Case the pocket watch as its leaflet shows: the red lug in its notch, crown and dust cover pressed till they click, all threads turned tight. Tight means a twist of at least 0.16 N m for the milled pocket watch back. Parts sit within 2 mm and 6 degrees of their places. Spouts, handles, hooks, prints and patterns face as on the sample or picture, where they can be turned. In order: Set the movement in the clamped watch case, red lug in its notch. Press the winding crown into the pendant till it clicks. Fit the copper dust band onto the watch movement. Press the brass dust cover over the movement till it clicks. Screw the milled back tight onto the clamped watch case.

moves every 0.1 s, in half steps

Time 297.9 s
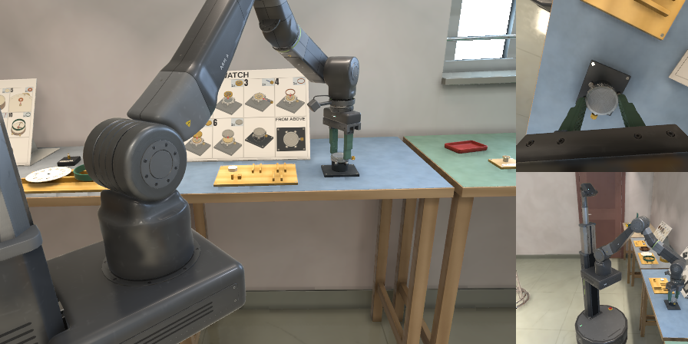C521 R554587510501600501466500594052e497473460

R496500498501610502500
R496500498501610502500
R496500498501610502500
R496500498501610502500
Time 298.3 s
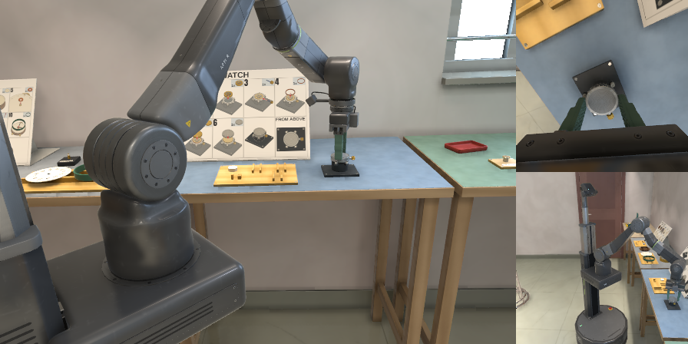C521 R554587510500600500545499589052e497473460

R496500498501610502500
R497498499500610500500
R497498499500610500500
R497498499501610502500
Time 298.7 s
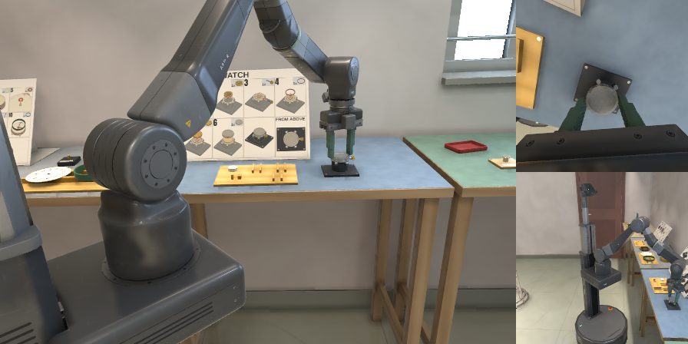C521 R554587510501600500596499529052e497473460

R497498499501610502500
R497498499500604500509
R497498499500566500500
hold
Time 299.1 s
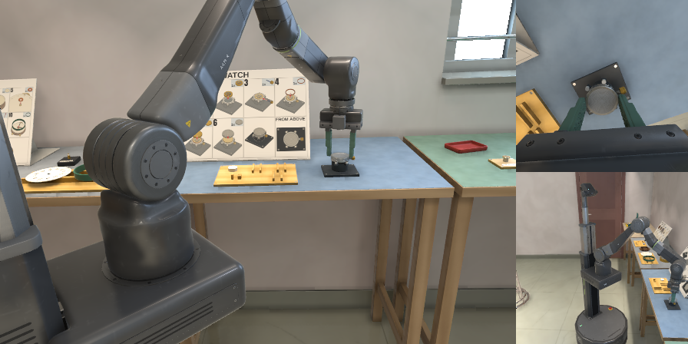C521 R554587510500600500592500462052e497474460

hold
R499498498500492500500
R501498497500454500500
R501500497500412500500
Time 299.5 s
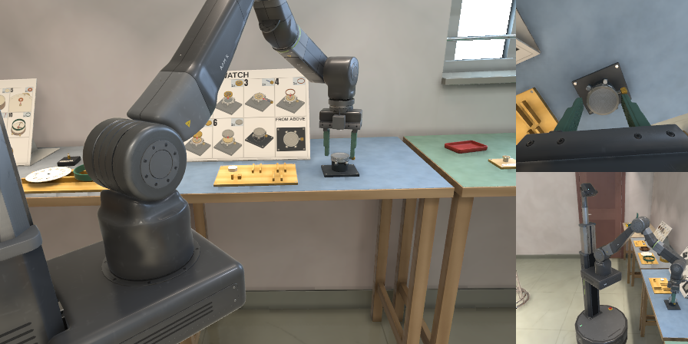C521 R554587510500600500596500473061e497474460

R499498498502392499500
R499498498500388500500
R499498498500386500500
R499500498500386500500
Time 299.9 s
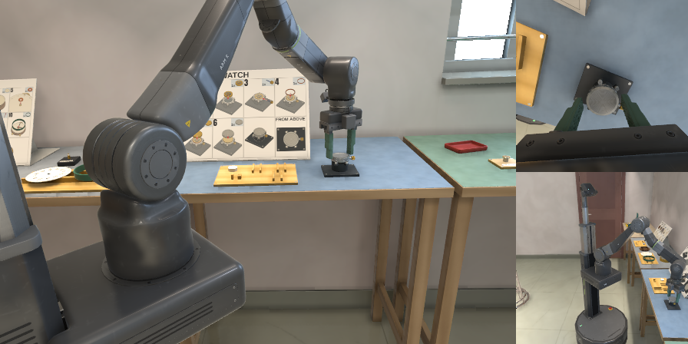C521 R554587510500600500590500543061e497473460

R499498498500388500500
R499498498500388500500
R501498497500386500500
R501498497500386500500
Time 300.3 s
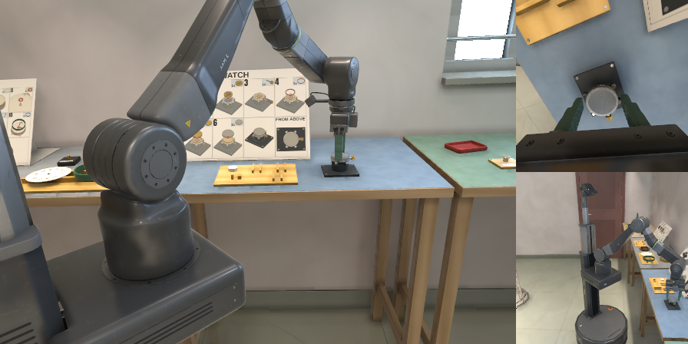C521 R554587510500600500519500598061e497473460

R499498498500388500500
R499498498500388500500
R499498498500388500500
R499498498500388500500
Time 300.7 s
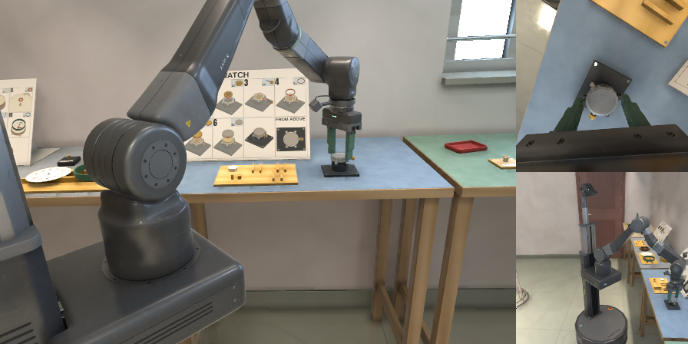C521 R554587510500600500441500580061e498473460

R499500498500386500500
R499500498499386498500
R499498498501388497500
R499498498500388500500
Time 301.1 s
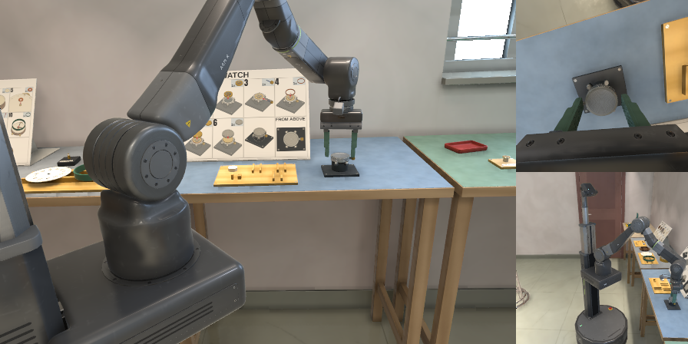C521 R554587510501600500400500510061e497473460

R499498498500386500500
R499498498500386500500
R499498498500388500500
R501498497500388500500
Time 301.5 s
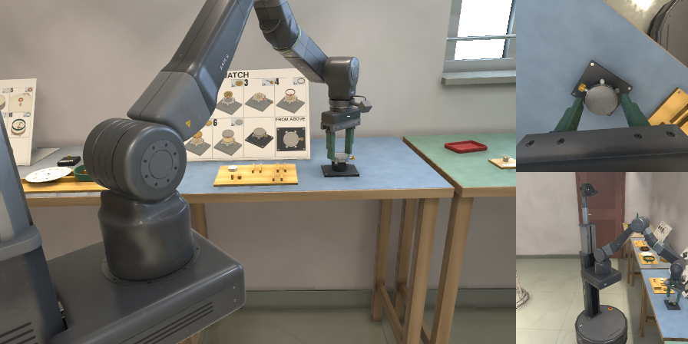C521 R554587510500600500426500433061e497474460

R501498497500386500500
R499498498502386499500
R499498498502388499500
R499498498500388500500
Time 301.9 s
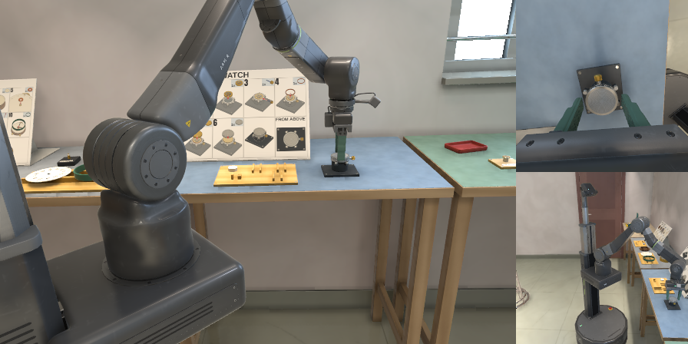C521 R554587510500600501500501400061e498473460

R499498498499388498500
R499500498500394500500
R499498498500432500500
hold
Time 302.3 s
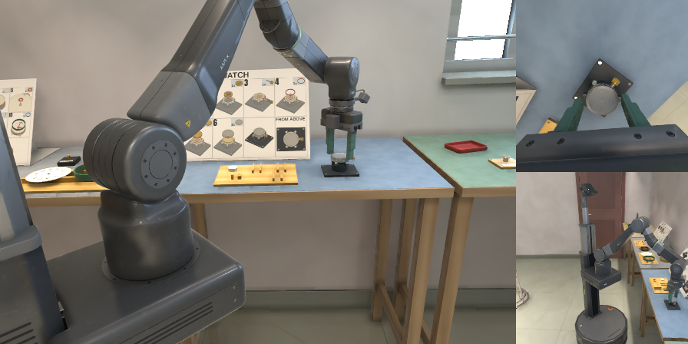C521 R554587510500600500564500423061e498474460

hold
hold
R499498498500502500489
R499498498500506500500
R499500498502518499500
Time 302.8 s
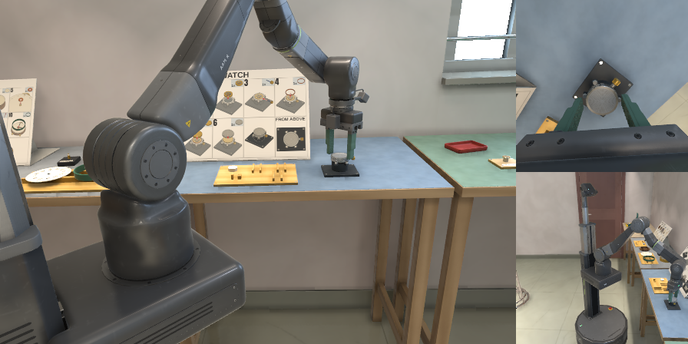C521 R554587510500600500565500424061e497474460

R499500498502536499500
R499500498500566500500
R499500498501594502500
R499500498501606502500
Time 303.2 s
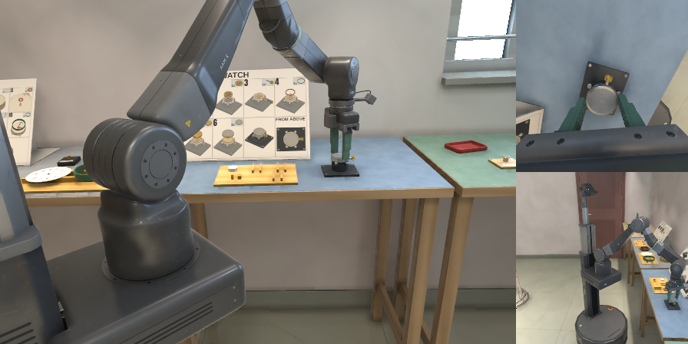C521 R554587510500600500523500403052e497473460

R499500498500608500500
R499500498500608500500
R499500498500608500500
R499500498501608502500
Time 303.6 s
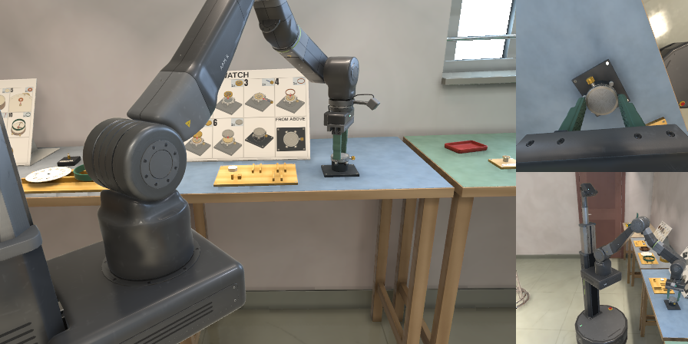C521 R554587510500600500447500415052e497474460

R499500498500610500500
R498500497500610500500
R498500497500608500500
R498498497501608502500
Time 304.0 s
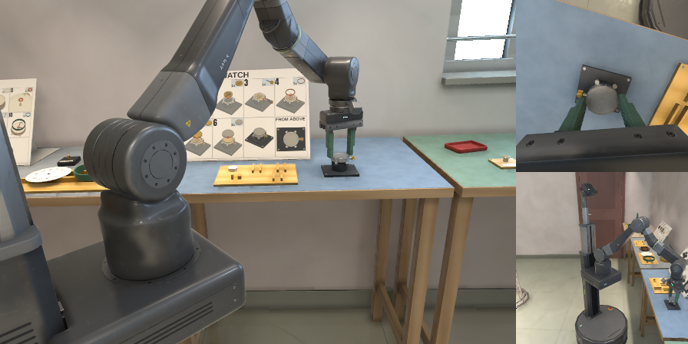C521 R554587510501600500402501479052e497473460

R498498497501608502500
R498498497500608500500
R498498497500602500503
R498498497501570502500
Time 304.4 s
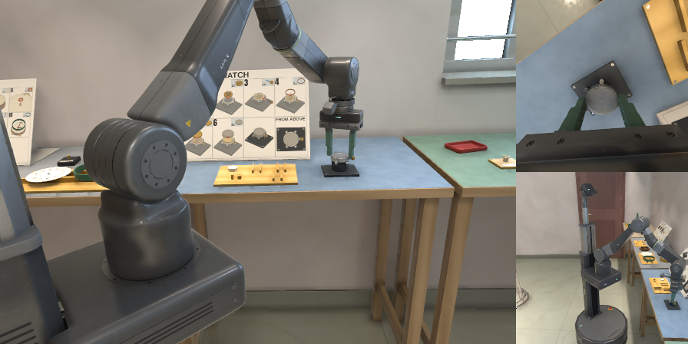C521 R554587510501600501416500554052e497473460

R498500497501532502500
R498502497498510501500
R499504498500502500493
R500502500500504500500
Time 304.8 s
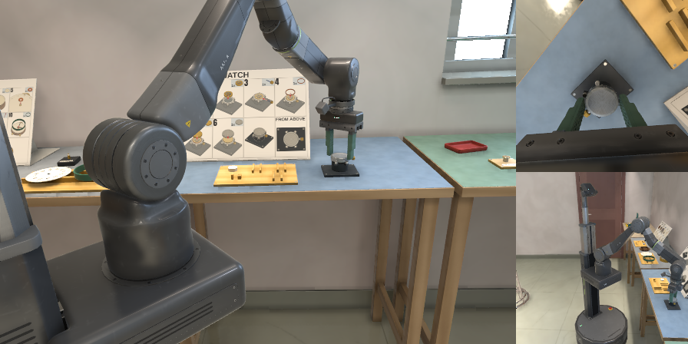C521 R554588510500600500425500566055e498474460

R499500498500514500500
R499498498500548500500
R499498498500584500500
R499498498500602500500
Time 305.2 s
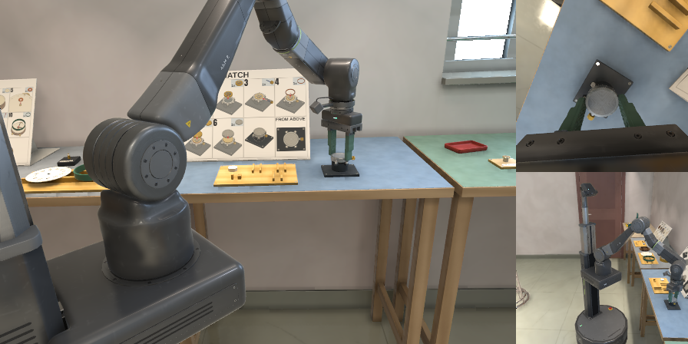C521 R554588510500600500451500587052e498474460

R499498498500604500500
R499498498500604500500
R499498498502604499500
R499498498500606500500
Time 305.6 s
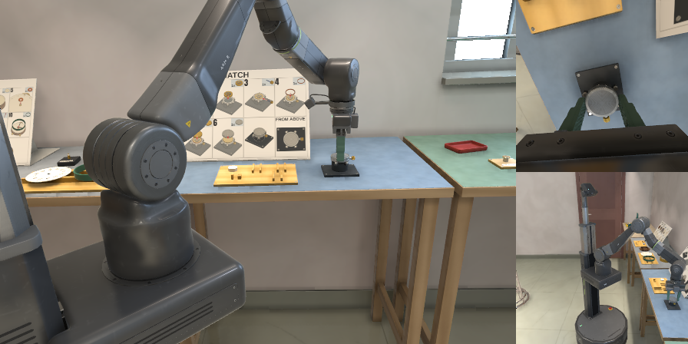C521 R554588510500600500526500597052e498474460

R499498498501600502500
R499498498503576501500
R499498498500548500500
R499498498500526500500
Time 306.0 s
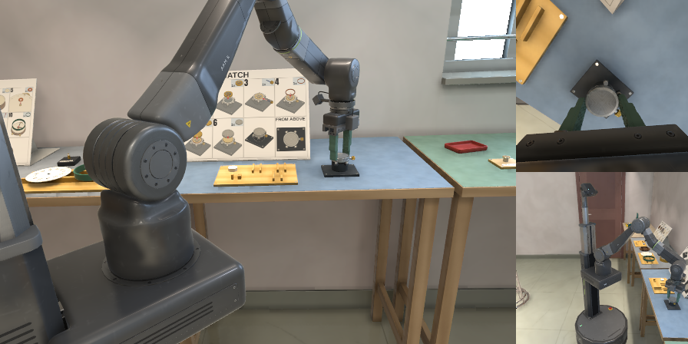C521 R554588510500600500573500568052e498474460

R498498497500514500500
R498498497500508500500
hold
hold
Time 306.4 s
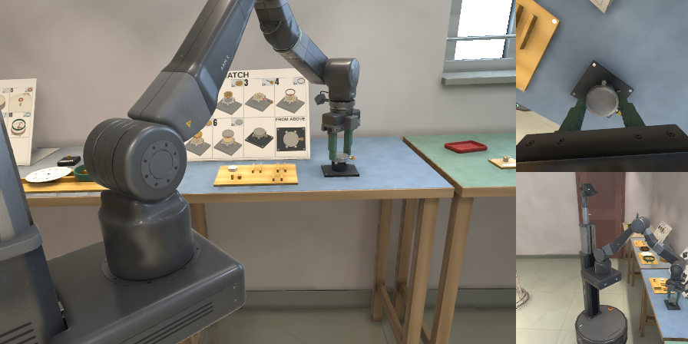C521 R554588510500600500578500563052e498474460

R499498498500500500510
R499498498500500500509
hold
hold
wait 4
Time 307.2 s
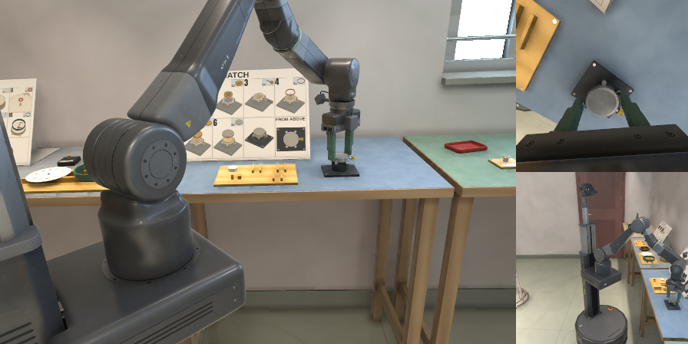C521 R554588510500600500578500563061e498474460

R499498498502462499500
R499498498502422499500
R498498497500406500500
R499498498500412500500
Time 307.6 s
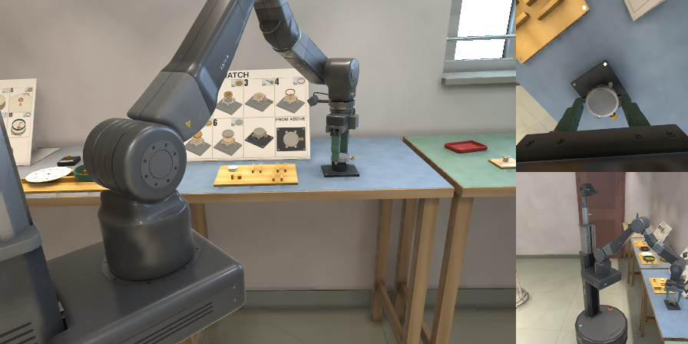C521 R554588510500600501543499590061e498474460

R499498498500444500500
hold
hold
R499498498500500500487
hold
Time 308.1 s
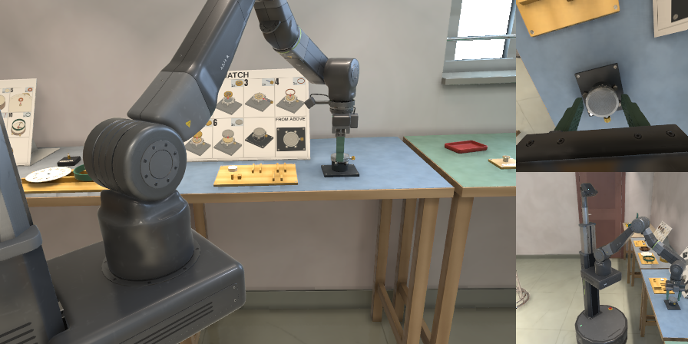C521 R554588510500600500519500598061e498474460

hold
hold
hold
hold
R501500497500506500495
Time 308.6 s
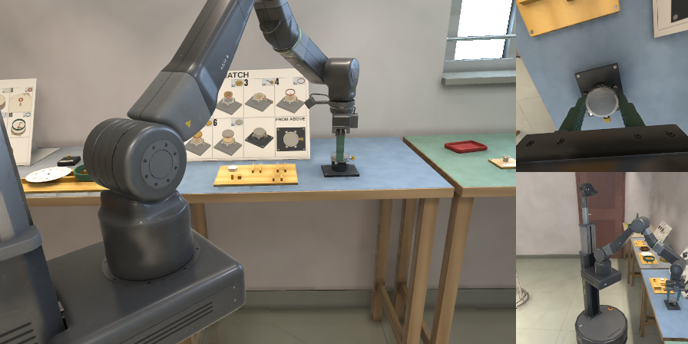C521 R554588510500600500519500598052e498474460

R501500497500530500500
R501500497500558500500
R501500497500572500500
R499500498500572500500
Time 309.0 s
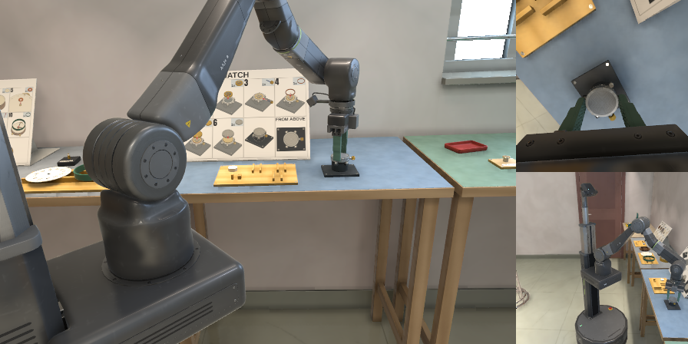C521 R554588510500600500550500587053e498474460

R499498498500560500500
R499498498500542500500
R498498497500530500500
R498498497500518500500
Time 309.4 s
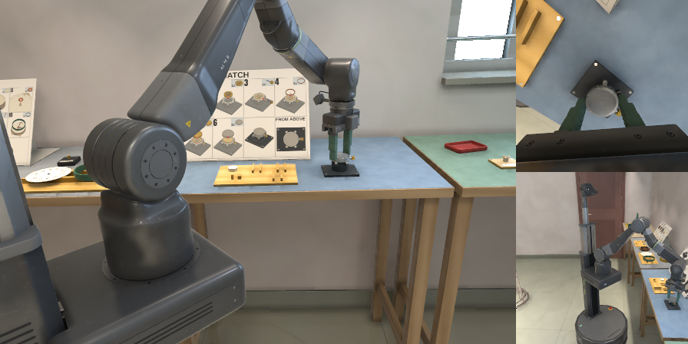C521 R554588510500600500575500566052e498474460

R498498497500508500500
hold
hold
R498498497500502500510
R498498497500502500509
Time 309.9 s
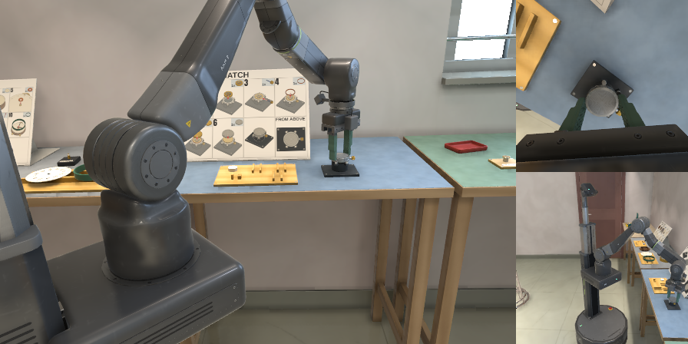C521 R554588510500600500577500563052e498474460

hold
hold
R499498498
hold
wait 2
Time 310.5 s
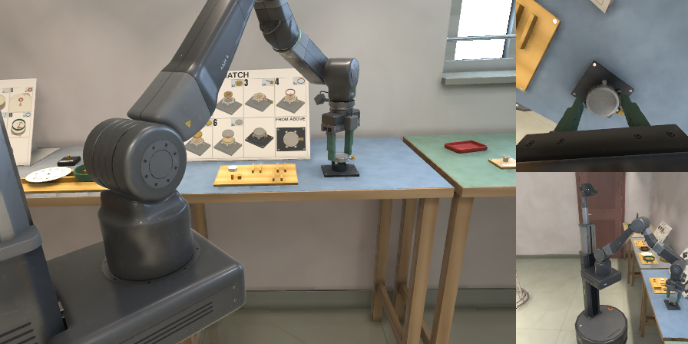C521 R554588510500600500578500563061e498474460

R499488498500500500515
R501474497
R503456493
R506444491
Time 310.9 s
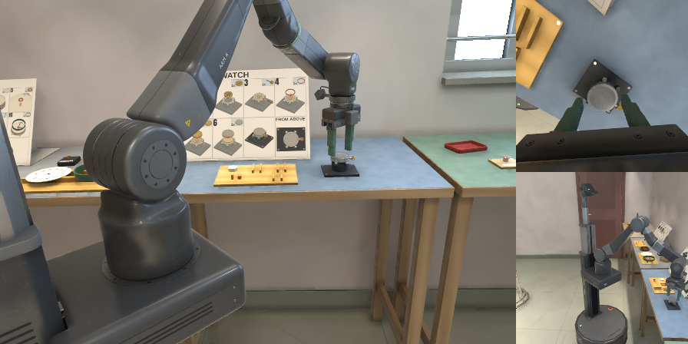C521 R554583509500600500578500563065e497472458

R509440485
R513444482
R511458484
R507472488
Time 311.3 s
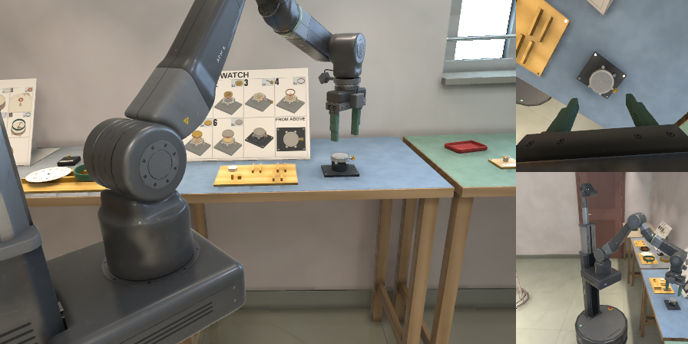C521 R556572506500600500578500563076e495467453

R503488493
hold
R499498498
hold
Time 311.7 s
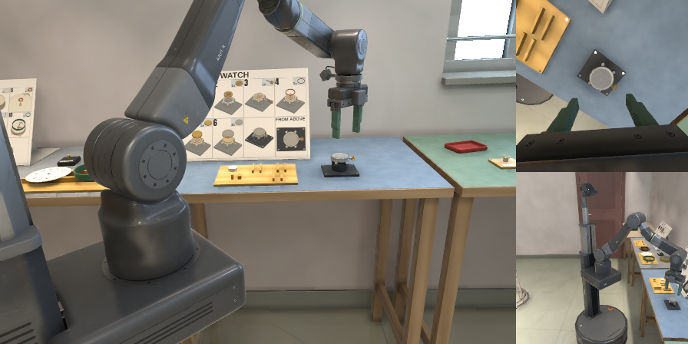C521 R557570506500600500578500563076e495466453

hold
hold
hold
hold
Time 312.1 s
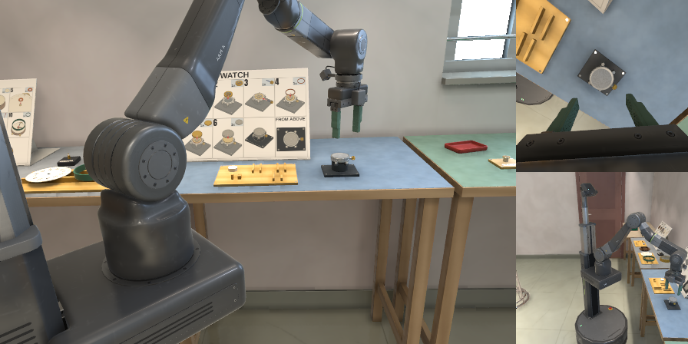C521 R557570506500600500578500563076e495466453

hold
hold
hold
hold
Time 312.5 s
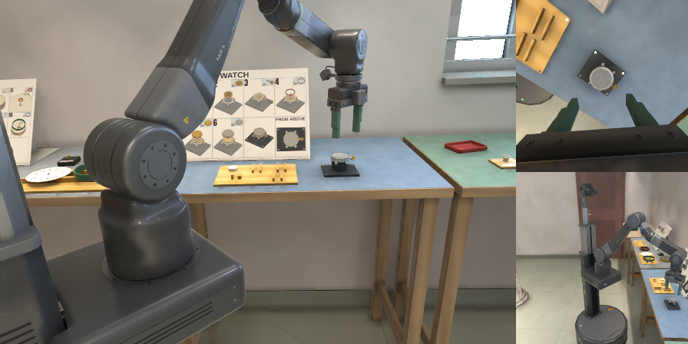C521 R557570506500600500578500563076e495466453

done
